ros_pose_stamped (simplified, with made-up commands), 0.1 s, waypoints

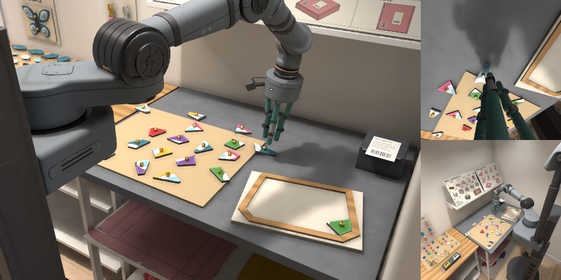R 630 -204 73, -1 12 -99, -26 -96 -11, 24. Base. Camera -350 -589 666, 74 45 -50, 52 -85 1
pose: {position: {x: 0.6305, y: -0.2037, z: 0.0731}, orientation: {x: -0.990, y: 0.130, z: 0.012, w: 0.057}}
gripper: {position: 0.0237}
base: {forward: 0.0000, left: 0.0000, turn_left: 0.000}

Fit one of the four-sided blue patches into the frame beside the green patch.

pose: {position: {x: 0.6461, y: -0.1842, z: 0.0459}, orientation: {x: -0.989, y: 0.135, z: 0.010, w: 0.063}}
base: {forward: 0.0000, left: 0.0003, turn_left: 0.000}
